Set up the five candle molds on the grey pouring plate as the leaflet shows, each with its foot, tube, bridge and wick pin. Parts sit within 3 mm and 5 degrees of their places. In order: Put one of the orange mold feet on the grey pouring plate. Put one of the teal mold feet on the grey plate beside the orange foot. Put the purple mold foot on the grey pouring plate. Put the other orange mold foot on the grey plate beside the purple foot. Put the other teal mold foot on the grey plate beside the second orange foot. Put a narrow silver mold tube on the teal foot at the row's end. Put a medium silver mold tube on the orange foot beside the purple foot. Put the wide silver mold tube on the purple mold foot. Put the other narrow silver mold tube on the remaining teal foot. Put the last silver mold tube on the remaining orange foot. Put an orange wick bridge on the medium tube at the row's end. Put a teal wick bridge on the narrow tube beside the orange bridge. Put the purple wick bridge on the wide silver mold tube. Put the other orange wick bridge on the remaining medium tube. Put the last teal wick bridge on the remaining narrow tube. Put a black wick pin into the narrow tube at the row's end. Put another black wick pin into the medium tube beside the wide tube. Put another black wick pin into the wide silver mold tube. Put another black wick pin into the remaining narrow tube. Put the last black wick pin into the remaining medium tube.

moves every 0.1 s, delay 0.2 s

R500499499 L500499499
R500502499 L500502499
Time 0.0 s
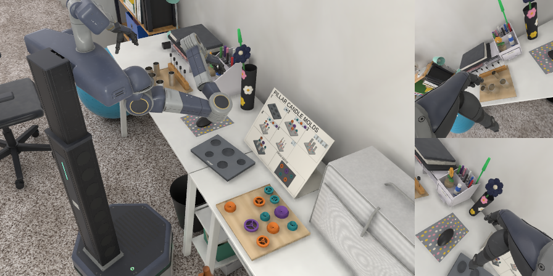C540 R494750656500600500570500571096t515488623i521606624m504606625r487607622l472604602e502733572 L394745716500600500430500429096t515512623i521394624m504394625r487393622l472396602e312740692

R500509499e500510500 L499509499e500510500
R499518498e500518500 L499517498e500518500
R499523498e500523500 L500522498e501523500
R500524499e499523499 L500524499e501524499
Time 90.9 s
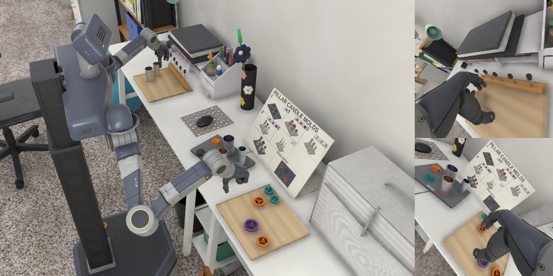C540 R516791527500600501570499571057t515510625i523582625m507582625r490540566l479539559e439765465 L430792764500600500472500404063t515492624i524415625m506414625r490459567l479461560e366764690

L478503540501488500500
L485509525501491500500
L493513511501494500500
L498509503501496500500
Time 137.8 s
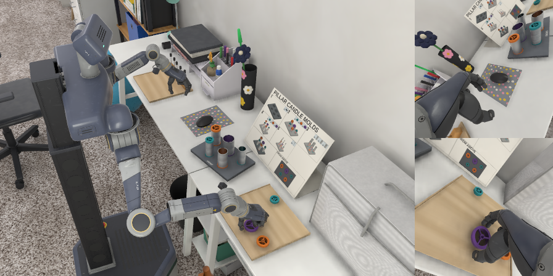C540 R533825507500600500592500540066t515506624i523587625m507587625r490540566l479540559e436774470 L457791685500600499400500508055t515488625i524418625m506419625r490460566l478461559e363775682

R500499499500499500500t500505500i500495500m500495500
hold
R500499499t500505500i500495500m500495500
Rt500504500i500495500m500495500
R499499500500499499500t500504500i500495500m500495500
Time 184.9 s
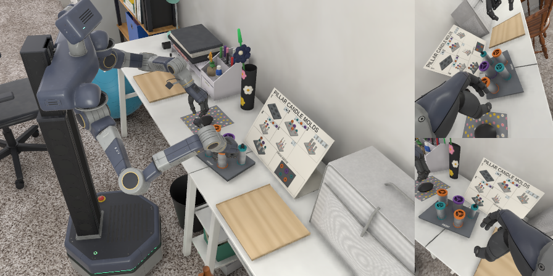C540 R506781558485597521581500559048t515515624i524578625m507579625r490540566l478540559e428763506 L480789643500600500415500552021t515471625i524435625m506435625r490460566l478461559e415766716

L489497551500492500500e464500515
L488497551501492500500e464501512
L488498551501492501500e466501509
L488497551500492501500e468501506
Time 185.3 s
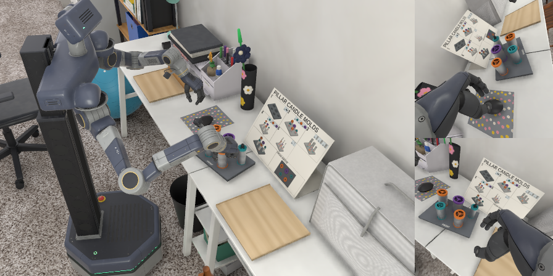C540 R506781558485597521581500559048t515515624i524578625m507579625r490540566l478540559e428763506 L475788668501600499408501539021t515472625i524435625m506435625r490460566l478461559e393768725

L489497551500492500500e469500504
L489498551500492500500e472499503
L489497551500492500500e475498502
L488497550501492500500e478498501
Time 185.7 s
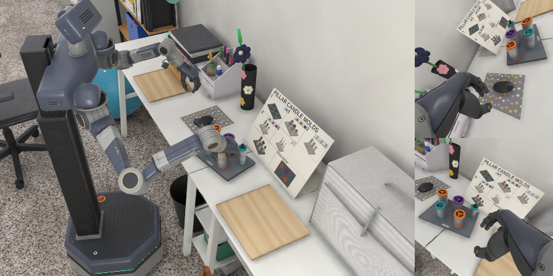C540 R506781558485597521581500559048t515515624i524578625m507579625r490540566l478540559e428763506 L470788691500600499404500527021t515472625i524435625m506435625r490460566l478461559e378769727

R499499500 L488497550501491500500e480497501
L489497551500491500500e483496501
L489498551500492500500e486495501
L488498551500492500500
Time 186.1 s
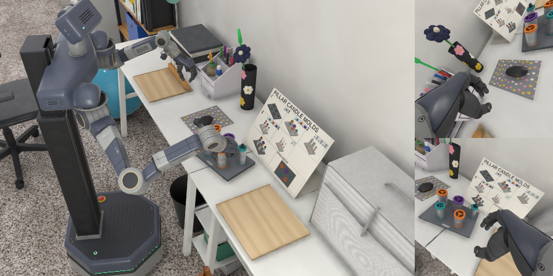C540 R506781558485597521581500559048t515515624i524578625m507579626r490540566l478540559e428763506 L465786714500600500401500514021t515472625i524435625m506435625r490460566l478461559e369768728

L488497550500492500500
L489497550501492500500
L489497550501491500500e495490505
L488497550500491500500e496489506
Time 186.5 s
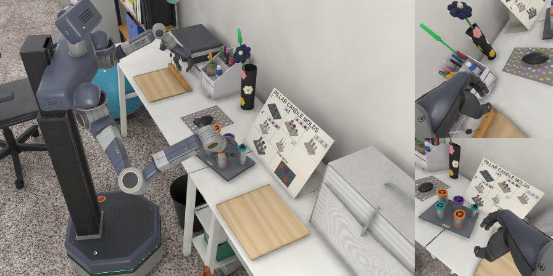C540 R506781558485597521581500559048t515515624i524578625m507579626r490540566l478540559e428763506 L460786737500600499400500502021t515472625i524435625m506435625r490460566l478461559e365766728

L489499547501492500500e499492504
L490503541501493500500e501494503
L493509526500494500500
L497512511500495500500
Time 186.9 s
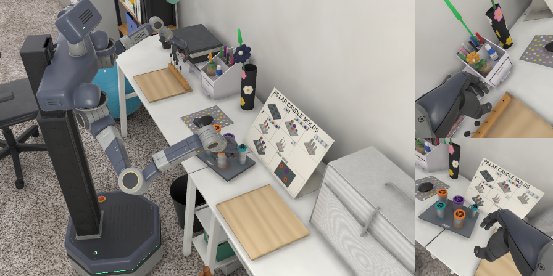C540 R506781558485597521581500559048t515515624i524578625m507579625r490540566l478540559e428763506 L456785759500600500401500489021t515472625i524435625m506435625r490460566l478461559e363762730

L499509502
hold
hold
hold
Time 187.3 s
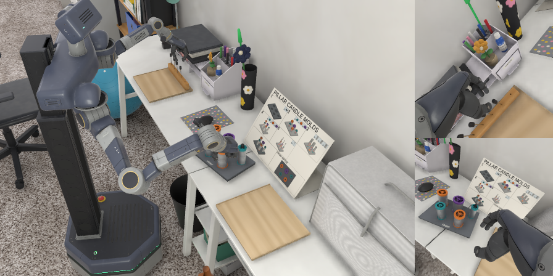C540 R506781558485597521581500559048t515515624i524578625m507579625r490540566l478540559e428763506 L455790764500600499401500483021t515472625i524435625m506435625r490460566l478461559e363764729

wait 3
L499499498
hold
L499499498
hold
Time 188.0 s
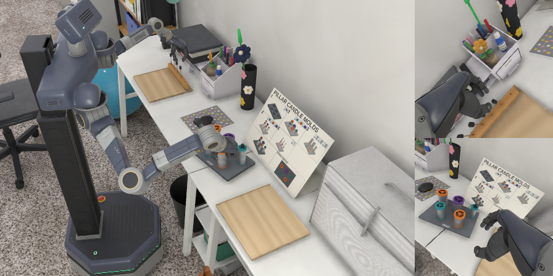C540 R506781558485597521581500559048t515515624i524578625m507579625r490540566l478540559e428763506 L455789763500600500401500483021t515472625i524435625m506435625r490460566l478461559e363764729

hold
L500508500
L500516501501500500500
L500519500
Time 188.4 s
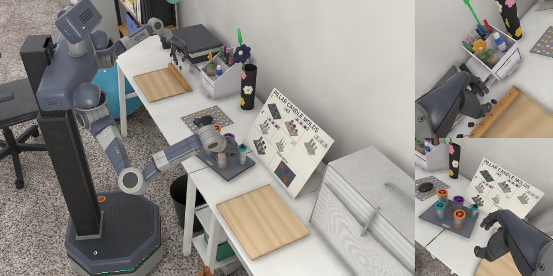C540 R506781558485597521581500559048t515515624i524578625m507579625r490540566l478540559e428763506 L455789763500600500401500483021t515472625i524435625m506435625r490460566l478461559e363764729

L499518500
L499516500
L499513500
L499508499
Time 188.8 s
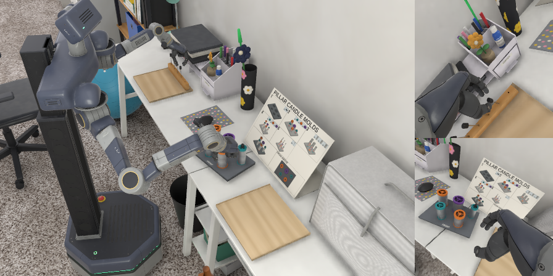C540 R506781558485597521581500559048t515515624i524578625m507579626r490540566l478540559e428763506 L455798763500600500401500483021t515472625i524435625m506435625r490460566l478461559e363769726

hold
hold
hold
Lt500494500i500504500m500505500
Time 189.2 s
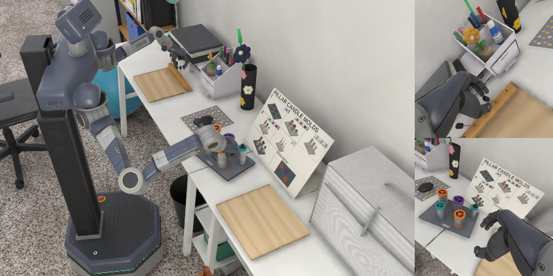C540 R506781558485597521581500559048t515515624i524578625m507579625r490540566l478540559e428763506 L455801763500600501401500483021t515472625i524435625m506435625r490460566l478461559e363770725

hold
L499499500500501500500t500494500i500504500m500505500
Lt500495500i500504500m500505500
Lt500495500i500504500m500505500
L499499499500501500500t500495500i500504500m500505500
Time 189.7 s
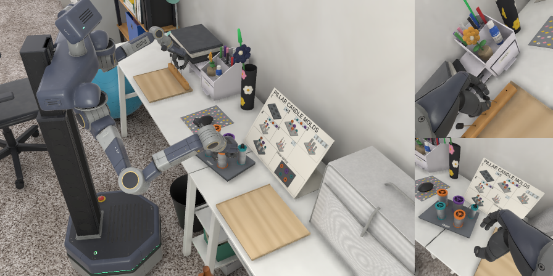C540 R506781558485597521581500559048t515515624i524578625m507579626r490540566l478540559e428763506 L455801764500600500401500484009t515465625i524440625m506441625r490460566l478461559e363770726

Lt500498499i500501500m500501499
Lt500493497i500502499m500502498r500500499
Lt501489496i499503499m500504498r500500497l501500497
L499499500500501499500t501487496i499505498m500506498
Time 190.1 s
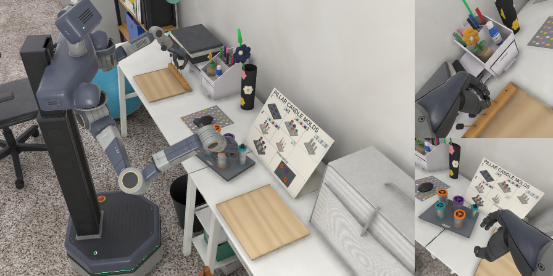C540 R506781558485597521581500559048t515515624i524578625m507579625r490540566l478540559e428763506 L455801763500600500401500485006t515463625i524442625m506443625r490460566l478461559e363770726

Lt501489496r500500497
L499498500500500500500i499506498m499506497r500500497l501499498
L499490499l501499498e500492505
L499481499r500500497l500500498
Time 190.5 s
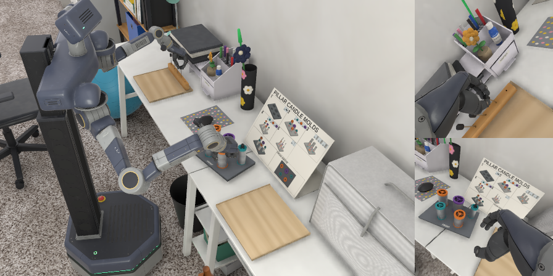C540 R506781558485597521581500559048t515515624i524578625m507579625r490540566l478540559e428763506 L455801764500600500401500486005t515462624i524442625m507443626r490460563l479461556e363770726

L499475499l500500498
L500473498500501500500r500499497l500500498
L503473489500504500500
L506476478500507500500t501490497r500499498l500499498
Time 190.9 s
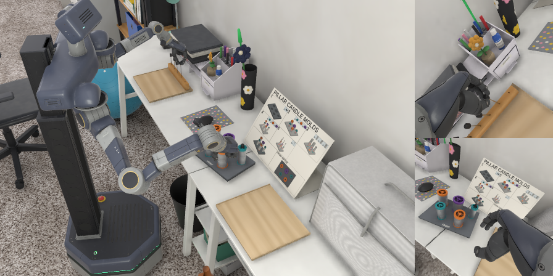C540 R506781558485597521581500559048t515515624i524578625m507579626r490540566l478540559e428763506 L455791763500600501401500486004t515461624i524441625m506444625r490460559l479460553e364765729

L510483465500508500500e504494504
L513491454500509500500e505498502
L514494450500510500500i498507498m500504499r500499499l500499499e508502500
L514495450499510500500e511503500
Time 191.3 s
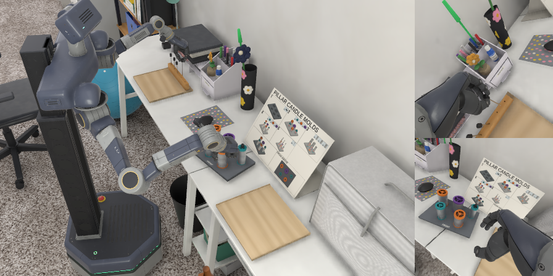C540 R506781558485597521581500559048t515515624i524578625m507579625r490540566l478540559e428763506 L459784749500600501400500498004t515461624i524441625m506444625r490459557l478459552e365762730

L515495450499509500500e514501501
L515494450500509500500r499499499e517500502
L514494450500509500500e519499502
L513494454500509500500e520498502
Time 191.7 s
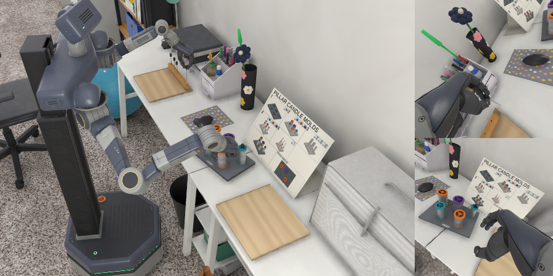C540 R506781558485597521581500559048t515515624i524578625m507579625r490540566l478540559e428763506 L466782727500600501401500513004t515462624i524441626m506445625r490458556l478458551e371763730

L507496472e513498501
L502499491499502500500
hold
hold
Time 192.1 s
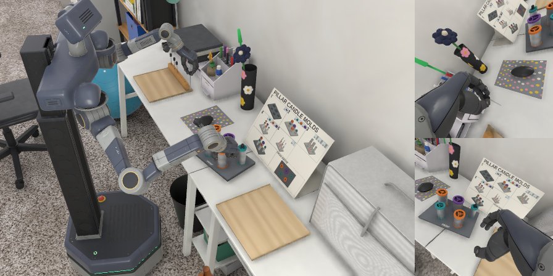C540 R506781558485597521581500559048t515515624i524578625m507579625r490540566l478540559e428763506 L470780714500600501402500521004t515462624i524441626m506445625r490458556l478458551e376762731

L499499500
hold
L502498488500502499500
L509496468500506499500
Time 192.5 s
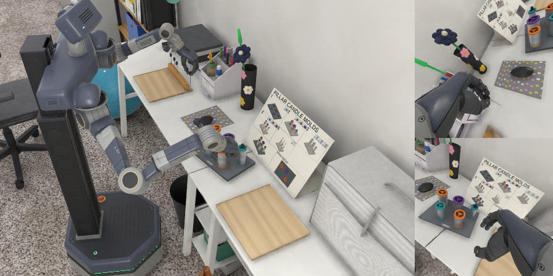C540 R506781558485597521581500559048t515515624i524578625m507579625r490540566l478540559e428763506 L470780714500600500402500522004t515462624i524441626m506445625r490458556l478458551e376762731

L514495453500508500500
L515494449501509500500e532491501
L514494450500510500500e533490500
L513494451500510500500e534492497
